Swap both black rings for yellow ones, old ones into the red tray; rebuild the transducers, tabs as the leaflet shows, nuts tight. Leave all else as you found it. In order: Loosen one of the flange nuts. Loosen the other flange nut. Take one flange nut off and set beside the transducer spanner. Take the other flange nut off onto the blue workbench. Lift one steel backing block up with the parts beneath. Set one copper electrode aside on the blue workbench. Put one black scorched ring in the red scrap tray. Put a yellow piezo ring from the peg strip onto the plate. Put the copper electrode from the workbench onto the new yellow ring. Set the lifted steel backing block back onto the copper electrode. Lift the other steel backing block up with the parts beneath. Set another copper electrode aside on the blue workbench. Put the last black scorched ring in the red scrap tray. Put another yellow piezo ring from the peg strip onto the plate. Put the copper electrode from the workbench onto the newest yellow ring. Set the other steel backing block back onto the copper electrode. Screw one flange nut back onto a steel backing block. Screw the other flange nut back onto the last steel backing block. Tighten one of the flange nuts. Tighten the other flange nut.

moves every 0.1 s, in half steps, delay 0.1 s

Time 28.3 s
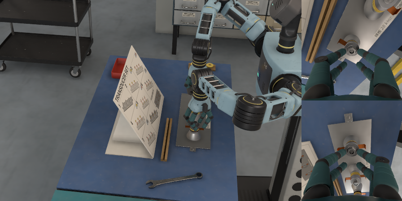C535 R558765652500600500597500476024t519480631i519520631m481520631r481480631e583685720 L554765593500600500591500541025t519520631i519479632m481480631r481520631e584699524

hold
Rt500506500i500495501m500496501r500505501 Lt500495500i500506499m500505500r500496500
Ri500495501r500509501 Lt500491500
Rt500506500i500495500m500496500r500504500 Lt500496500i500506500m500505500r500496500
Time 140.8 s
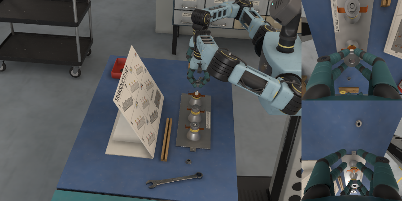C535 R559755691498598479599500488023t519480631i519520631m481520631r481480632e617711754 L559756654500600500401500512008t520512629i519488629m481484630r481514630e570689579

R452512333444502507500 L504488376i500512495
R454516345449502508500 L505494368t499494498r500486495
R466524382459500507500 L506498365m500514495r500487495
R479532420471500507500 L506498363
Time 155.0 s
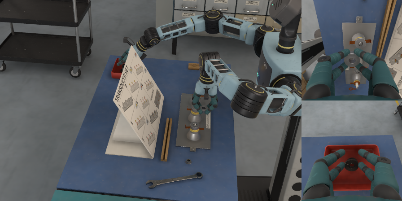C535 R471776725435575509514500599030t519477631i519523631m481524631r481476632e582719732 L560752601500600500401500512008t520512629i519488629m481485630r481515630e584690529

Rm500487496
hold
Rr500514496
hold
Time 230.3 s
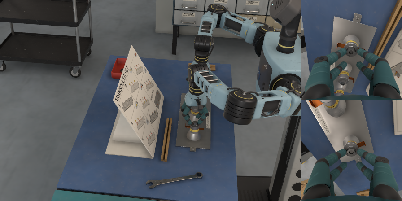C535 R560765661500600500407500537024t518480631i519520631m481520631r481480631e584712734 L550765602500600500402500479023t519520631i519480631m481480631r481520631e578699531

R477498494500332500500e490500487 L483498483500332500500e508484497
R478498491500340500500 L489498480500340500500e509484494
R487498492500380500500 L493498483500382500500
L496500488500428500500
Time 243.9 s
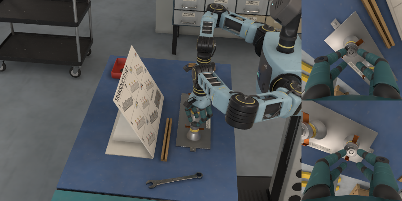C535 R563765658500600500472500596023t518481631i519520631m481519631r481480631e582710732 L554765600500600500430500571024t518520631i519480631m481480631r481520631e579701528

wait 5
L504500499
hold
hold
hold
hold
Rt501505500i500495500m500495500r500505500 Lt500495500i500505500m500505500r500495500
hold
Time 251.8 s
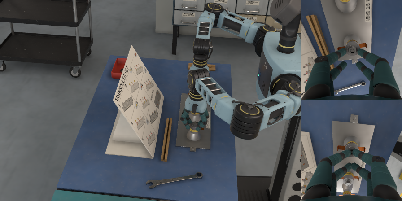C535 R559765653500600501600500499003t518491629i519509629m481505628r481494628e578707726 L550766593500600501597501474024t518521631i519480631m481480631r481520631e583706523

hold
L502500500500502500500t500495500i500505500m500505500r500494500
Lt500495500i500505500m500505500r500495500
L500500500t500499499i500501499m500501499r500498499
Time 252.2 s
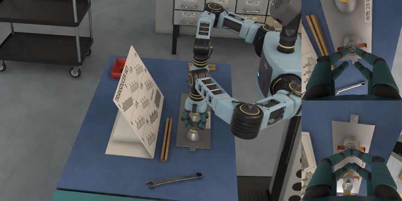C535 R559765653500600501600500499003t518491629i519509629m481505628r481494628e578707726 L550766593500600501597500474015t518516631i519485631m481485631r481514631e583707523

L500500500500502500500t500490495i500516493m500515493r500484492
Lt500481490i500529483m500528484r500472483
L500498500500506500500t500476487i500535478m500532479r500468478
L496498501500528500500t500476487i500535477m500528481
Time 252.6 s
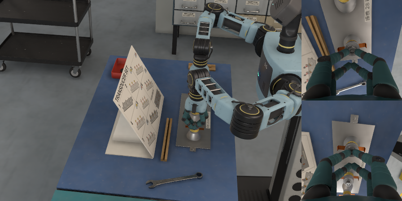C535 R559765653500600501600500499003t518491629i519509629m481505628r481494628e578707726 L550766593500600501596500473009t518513629i519488630m481494627r481504627e582707523

L492504501500554500500t500482490i500528481
L488504504500578500500t500481490i500529480r500473480
L489504506498588500500i500528481m500527482r500474481
L493506505498570500500t499482491i500527482m500526483r500474482
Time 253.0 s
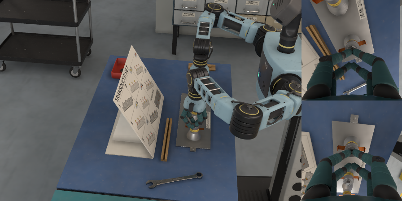C535 R559765653500600501600500499003t518491629i519509629m481505628r481494628e578707726 L549765593500600501586501449001t519510628i519493628m481494627r481504627e582707523

L497506505m500525483r500475483
L501506504500522500500t499483491i500527482m500524484r500476483
Li500527483r500476484
Li500526483m500523485r500477485
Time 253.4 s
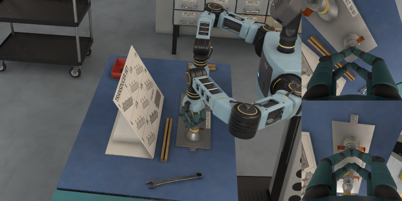C535 R559765653500600501600500499003t518491629i519509629m481505628r481494628e578707726 L548765593500600500572500431002t520510628i519492629m481494628r481504627e581707524

hold
Lt499484492i500526484
hold
hold
Li500525484m500522486r500478485
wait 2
Rt500508496i500484492m500489494r500511494 Lt499488494i500521487m500518489r500482489
Rt500494501i500501499m500505501r500495501 Lt499503500i500502497m500499499r500501499
Rt500477502i500521502m500525503r500475503 Lt499521503i500479503m500477504r500525504
Rt500472502i500529502m500532503r500468503 Lt499528503i500471502m500469503r500533503
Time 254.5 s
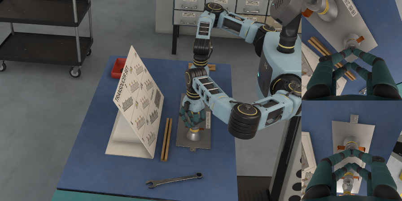C535 R559765653500600501600500499004t518490628i519510628m481507628r481492628e578707726 L548765594500600501571501430003t519511628i519491628m481492628r481506628e581708524

Rt500473502i500531502 Lt499530503i500467503m500472503r500529503
Rt500488500i500517500 Lt500513500i500481500
Rt500497500i500506500r500494500 Lt500503500i500493500
Lt500498500
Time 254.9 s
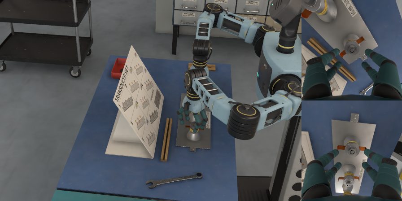C535 R558766652500600500600500499061t518461631i519538631m481535631r481464631e578707726 L548766594500600501571500429062t518540631i519462631m481465631r481535631e581708524

Ri500499500 Li500502500
hold
Li500501500
hold
R502492502 L502492500
R502478502 L502476500e501482504
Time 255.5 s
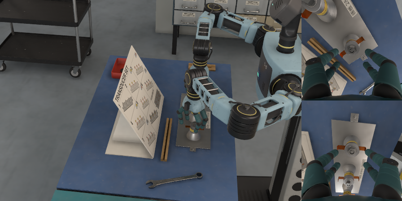C535 R558766652500600500600500499061t518462631i519539631m481538631r481462631e578707726 L548766594500600501571500429060t518538631i519462631m481462631r481537631e581708524

R506462509 L506458489500496500500e511478492
R510446523 L513440467500492500500
R522440549 L522430434500482500500
R536438583 L532426399500472500500
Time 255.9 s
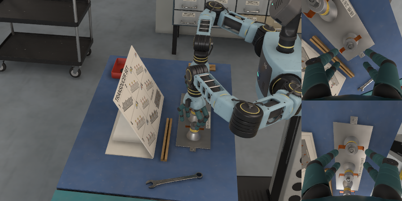C535 R559760654500600500600500499061t518462631i519539631m481538631r481462631e579705727 L549760591500600501572500431060t518538631i519462631m481462631r481537631e582705523

R547440612 L541428378500466500500
R554442629 L542432372498464500500
R554448631 L540442384498468498500
R551452623 L532456408498474498500
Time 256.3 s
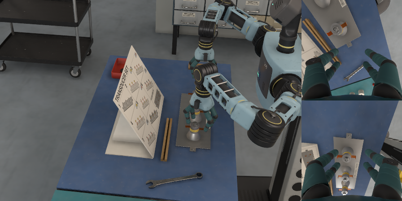C535 R566750672499600499600501499061t518462631i519538631m481538631r481462631e596705743 L555748572499600501584502445060t518538631i519462631m481462631r481538631e599705510

R543460604 L522470436498482498500
R534470582
R523480555
R515488532 L503496493
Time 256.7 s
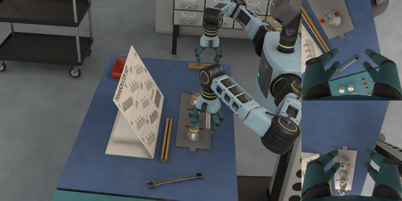C535 R572745685499600499600501499061t518462631i519538631m481538631r481462631e607707750 L557744564499600501588501452060t518538631i519462631m481462631r481538631e605706507

hold
hold
hold
hold
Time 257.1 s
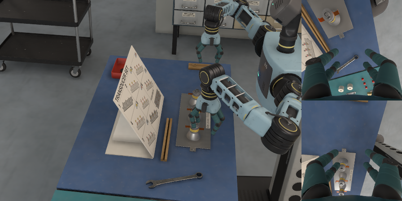C535 R573744688500600500600500499061t518462631i519538631m481538631r481462631e611708752 L557744564500600500588500452060t518538631i519462631m481462631r481538631e606706507

hold
hold
hold
hold
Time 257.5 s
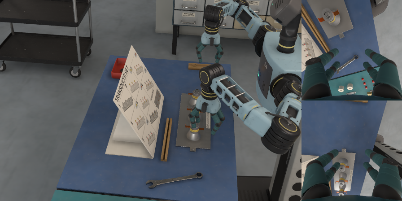C535 R573744688500600500600500499061t518462631i519538631m481538631r481462631e611707752 L557744564500600500588500452060t518538631i519462631m481462631r481538631e606706507

hold
hold
hold
hold
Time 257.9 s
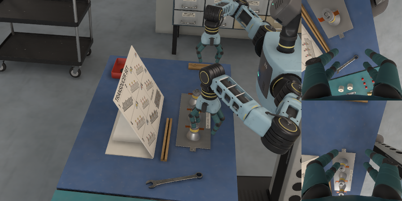C535 R573744688500600500600500499061t518462631i519538631m481538631r481462631e611707751 L557744564500600500588500452060t518538631i519462631m481462631r481538631e606706507

done
